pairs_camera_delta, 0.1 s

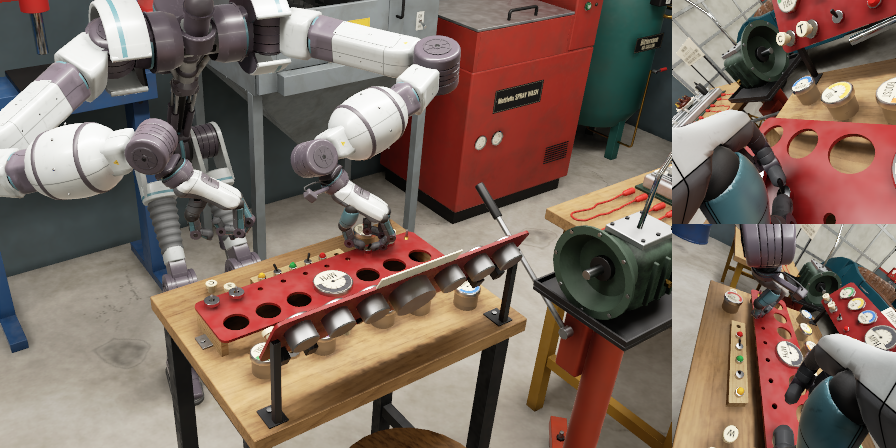R -237 33 1541, -3 86 51, 100 -1 6, 15, tips 24 33 133, 26 83 136, 9 54 93. L 76 57 1723, 5 85 53, -99 -1 11, 3, tips 24 -41 134, 27 -73 136, 9 -56 80. Base. Camera 1806, 3 -86 -51

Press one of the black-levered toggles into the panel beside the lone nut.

R: position x=+0 y=+0 z=+0 grip=-1 thumb thumb_x=+0 thumb_y=+0 thumb_z=-1 index index_x=+0 index_y=-1 index_z=-1 middle middle_x=+0 middle_y=+1 middle_z=+0 | L: position x=+0 y=+7 z=+4 rotation rx=+0.1 ry=+0.0 rz=+0.0 grip=-3 thumb thumb_x=+5 thumb_y=-29 thumb_z=-16 index index_x=+6 index_y=+26 index_z=-18 middle middle_x=+0 middle_y=+0 middle_z=+1 | base forward=+0 left=+0 turn_left=+0.0
